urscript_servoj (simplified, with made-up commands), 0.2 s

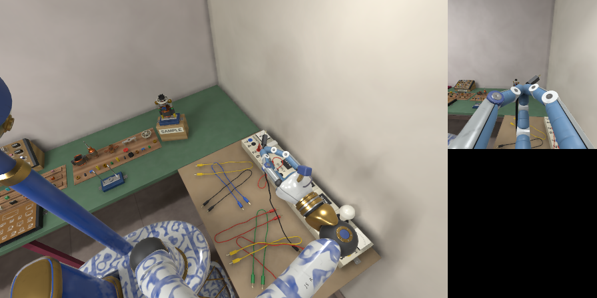R joints 78 62 92 88 -145 -81 -148, 468 -4 572, -5 99 13, 87 11 -49, 0, tips 0 -4 148, 6 5 148, -7 7 148. Torso joints 586. Base. Camera 233 -305 1052, 24 60 -76, 88 -47 -10
servoj([1.3556, 1.0868, 1.6099, 1.5277, -2.5306, -1.4220, -2.5907])
rq_move(255)
set_thumb([0.000, -0.004, 0.148])
set_index([0.006, 0.005, 0.148])
set_middle([-0.007, 0.007, 0.148])
set_torso([0.586])
set_base([0.000, 0.000, 0.0000])

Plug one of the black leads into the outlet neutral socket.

servoj([1.2618, 1.0843, 1.6555, 1.4222, -2.4513, -1.4832, -2.5297])
set_thumb([0.000, 0.007, 0.141])
set_index([-0.008, -0.005, 0.139])
set_middle([0.006, -0.004, 0.140])
set_base([0.000, 0.000, 0.0001])
